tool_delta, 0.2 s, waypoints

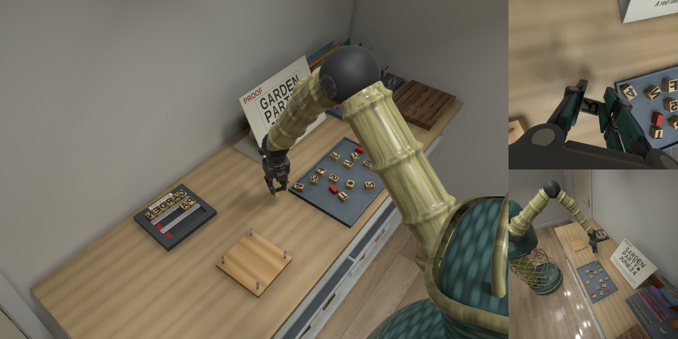R 84 1054 980, 6 98 19, 94 -12 32, 31. Base. Camera 1149, 0 71 71, 100 -1 0

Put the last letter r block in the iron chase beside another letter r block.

R514434496512495460492 B500500500
